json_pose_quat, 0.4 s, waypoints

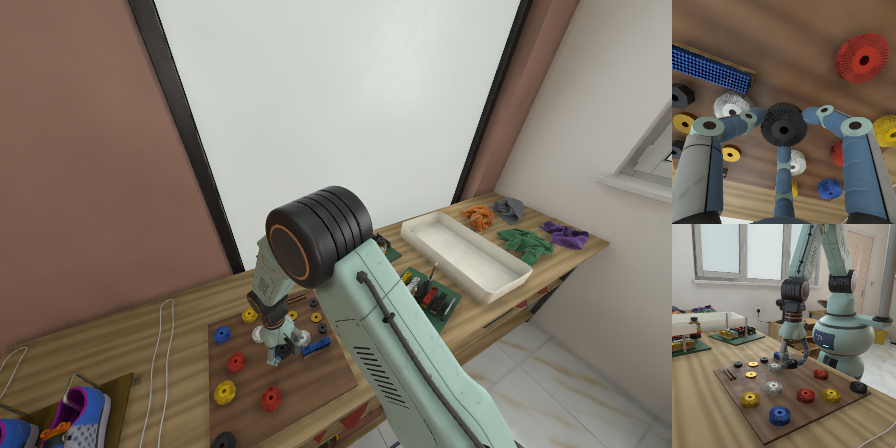R 428 173 66, 0 0 -100, 17 99 0, 48, tips 0 -32 146, 28 16 146, -27 16 146. Base. Camera 48 173 780, 73 -36 -58, -44 -90 0
{"arm": {"position": [0.428, 0.173, 0.066], "rotation": [0.001, -0.085, -0.996, 0.000], "gripper": 0.048, "thumb": [0.000, -0.032, 0.146], "index": [0.028, 0.016, 0.146], "middle": [-0.027, 0.016, 0.146]}, "base": [0.000, 0.000, 0.000]}

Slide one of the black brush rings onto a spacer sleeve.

{"arm": {"position": [0.438, 0.031, 0.112], "rotation": [0.003, -0.085, -0.996, 0.001], "gripper": 0.033, "thumb": [0.000, -0.024, 0.144], "index": [0.016, 0.009, 0.142], "middle": [-0.016, 0.010, 0.143]}}
